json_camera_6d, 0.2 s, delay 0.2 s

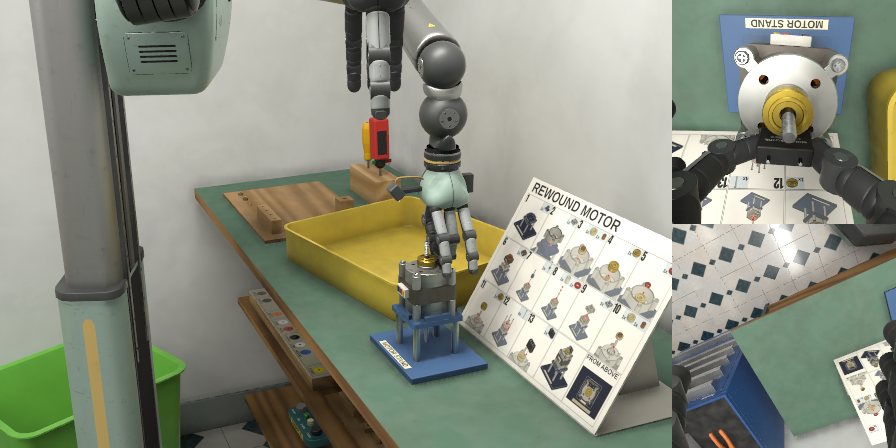R 44 -144 970, 3 94 33, 0 -33 95, 126, tips 0 -75 145, 23 74 147, 0 74 147, -23 74 147. L 176 47 1513, 2 95 31, -29 -30 91, 25, tips 0 23 143, 23 -78 145, 0 -20 144, -23 -78 145. Base. Camera 1528, -3 -95 -32
{"right": {"position": [0.044, -0.144, 0.970], "rotation": [-1.000, 0.025, 0.006, -0.003, -0.327, 0.945], "gripper": 0.126, "thumb": [0.000, -0.075, 0.145], "index": [0.023, 0.074, 0.147], "middle": [0.000, 0.074, 0.147], "ring": [-0.023, 0.074, 0.147]}, "left": {"position": [0.176, 0.047, 1.513], "rotation": [-0.957, 0.110, -0.268, -0.289, -0.296, 0.910], "gripper": 0.025, "thumb": [0.000, 0.023, 0.143], "index": [0.023, -0.078, 0.145], "middle": [0.000, -0.020, 0.144], "ring": [-0.023, -0.078, 0.145]}, "base": [0.000, 0.000, 0.000]}

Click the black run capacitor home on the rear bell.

{"right": {"position": [0.043, -0.145, 0.970], "rotation": [-1.000, 0.026, 0.006, -0.003, -0.325, 0.946], "gripper": 0.126, "thumb": [0.000, -0.075, 0.145], "index": [0.023, 0.074, 0.147], "middle": [0.000, 0.074, 0.147], "ring": [-0.023, 0.074, 0.147]}, "left": {"position": [0.175, 0.048, 1.514], "rotation": [-0.945, 0.123, -0.305, -0.328, -0.290, 0.899], "gripper": 0.008, "thumb": [0.000, -0.013, 0.123], "index": [0.023, -0.078, 0.145], "middle": [0.000, 0.030, 0.109], "ring": [-0.023, -0.078, 0.145]}, "base": [0.000, 0.000, 0.000]}
